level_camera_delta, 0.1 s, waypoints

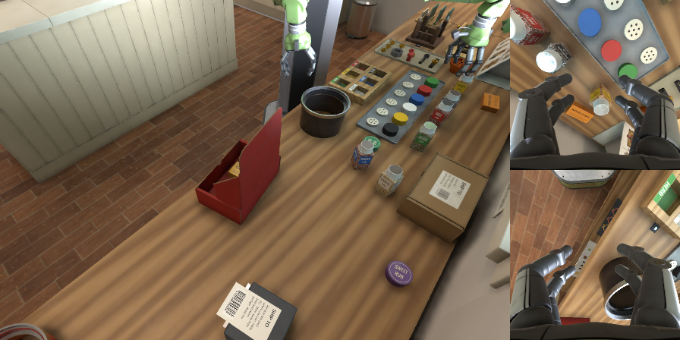R 166 604 999, 14 99 -4, 98 -14 -17, 65, tips 18 -41 146, 18 40 146, -18 40 146, -18 -41 147. L 756 578 981, 0 100 0, -8 0 100, 68, tips 18 42 146, 18 -41 147, -18 -42 147, -18 42 147. Base. Camera 727, 0 77 64, 100 0 0

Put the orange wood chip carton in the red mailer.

R500500500500500500501t500499500i500500500m500501500r500500500 L531500494498482499501t500500500i500500500m500499500r500501500 B500500500
